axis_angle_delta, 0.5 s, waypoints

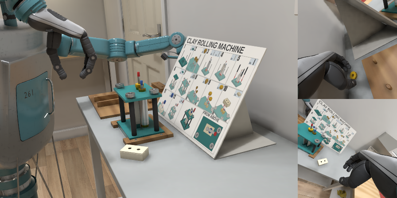R 445 -299 262, 0 0 -100, 97 25 0, 28, tips 15 25 124, 24 68 125, 6 68 125. L 678 328 33, 0 0 -100, -75 66 0, 36, tips 15 -21 125, 24 -72 125, 7 -72 125. Base. Camera 730 -923 393, -19 94 -29, 98 17 -8

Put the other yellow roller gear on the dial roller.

right position: 0.0 0.0 0.0; thumb: 0.0 0.0 0.0; index: 0.0 0.0 0.0; middle: 0.0 0.0 0.0
left position: 0.1 -0.1 -1.9; rotation: 0.45 -0.87 0.19 0.1; gripper: 3.6; thumb: 0.0 0.0 0.0; index: 0.0 0.0 0.0; middle: 0.0 0.0 0.0
